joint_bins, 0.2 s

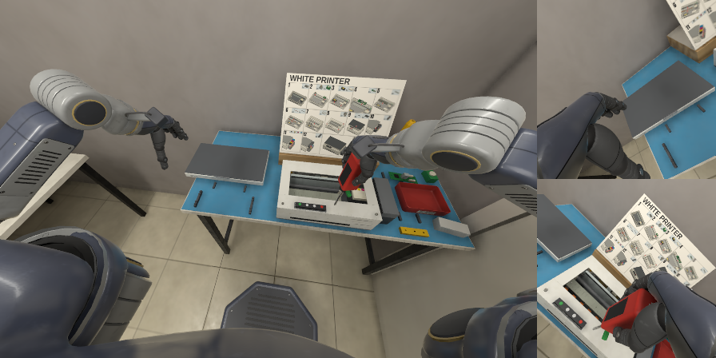R joints 59 95 -67 125 78 -83 55, 413 -152 1083, 0 3 -100, 98 22 1, 36, tips 14 20 124, 22 71 125, 4 72 126, -12 70 122, -28 67 109. L joints 83 84 -65 115 77 -83 29, 435 329 1073, 0 0 -100, -100 0 0, 96, tips 15 12 123, 21 -105 125, 4 -106 125, -12 -107 122, -28 -104 102. Torso joints 575. Base. Camera 107 11 1428, 59 9 -80, 15 -99 0

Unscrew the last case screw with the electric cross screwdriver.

96 137 124 121 127 127 143 56 129 128 128 128 128 128 128 128 128 128 128 128 128 128 128 128 129 129 128 128 128 128 255 128 128 128 128 128 128 128 128 128 128 128 128 128 128 128 127 128 128 128
